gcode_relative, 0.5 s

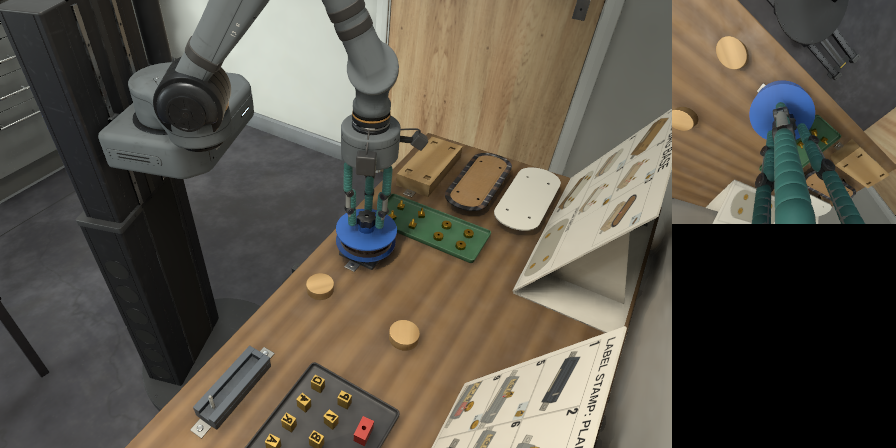R 456 -33 99, 0 0 -100, -92 40 0, 45. Base. Camera 598 -765 746, -20 72 -67, 96 26 -1

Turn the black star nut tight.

G91 G1 X0.0 Y0.0 Z0.0 A-0.2 B0.1 C60.1 S44.6
